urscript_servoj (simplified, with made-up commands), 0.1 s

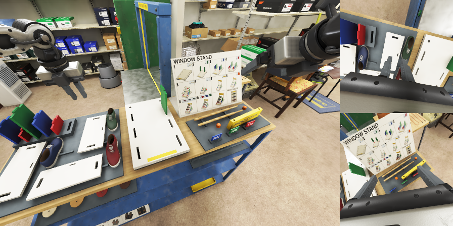R joints 123 72 -101 125 -105 75 56, 467 -279 1181, 68 1 -73, 1 -100 0, 110. L joints 113 56 -114 85 -82 82 46, 509 358 1061, 11 3 -99, 34 -94 1, 24. Torso joints 462. Base. Camera 122 1 1339, 72 0 -69, 1 -100 0
right: servoj([2.1403, 1.2536, -1.7558, 2.1882, -1.8294, 1.3089, 0.9713])
right: rq_move(0)
left: servoj([1.9736, 0.9841, -1.9819, 1.4902, -1.4251, 1.4327, 0.8045])
left: rq_move(198)
set_torso([0.462])
set_base([0.000, 0.000, 0.0000])

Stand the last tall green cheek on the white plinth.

right: servoj([2.1414, 1.2518, -1.7551, 2.1869, -1.8285, 1.3108, 0.9714])
left: servoj([1.9950, 1.0894, -1.9916, 1.4208, -1.4211, 1.4838, 0.6341])
set_base([0.000, 0.000, 0.0002])
